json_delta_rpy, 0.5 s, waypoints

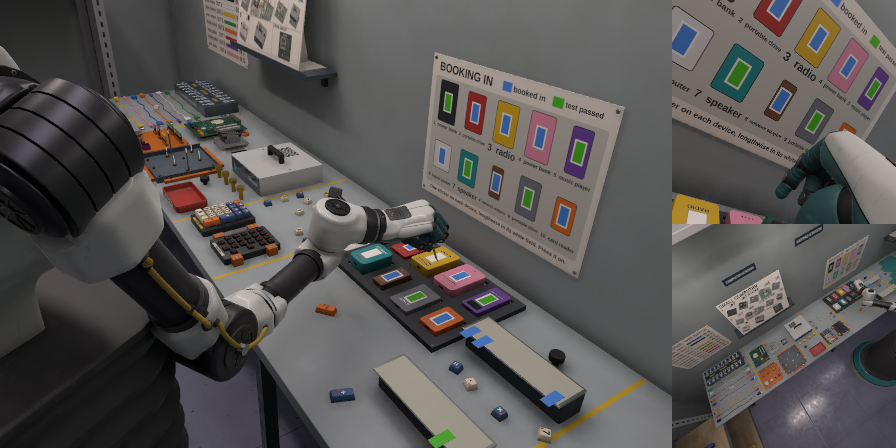R 633 -306 109, 52 -40 -76, 48 -60 64, 9, tips 15 30 124, 16 63 126, 6 43 74, -10 40 66, -21 39 60. Base. Camera -227 -564 634, 77 42 -49, 48 -88 1

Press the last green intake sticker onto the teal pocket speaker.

{"arm": {"position": {"x": -0.2, "y": 1.5, "z": 0.8}, "rotation": {"roll": 0.0, "pitch": -0.1, "yaw": 0.1}, "thumb": {"thumb_x": 0.1, "thumb_y": -0.2, "thumb_z": 0.8}, "index": {"index_x": -0.4, "index_y": -0.4, "index_z": -0.3}, "middle": {"middle_x": 0.0, "middle_y": 0.0, "middle_z": 0.4}, "ring": {"ring_x": 0.0, "ring_y": -0.6, "ring_z": 0.0}, "little": {"little_x": 0.0, "little_y": -0.1, "little_z": -0.4}}, "base": {"forward": -15.7, "left": -44.3, "turn_left": 7.4}}
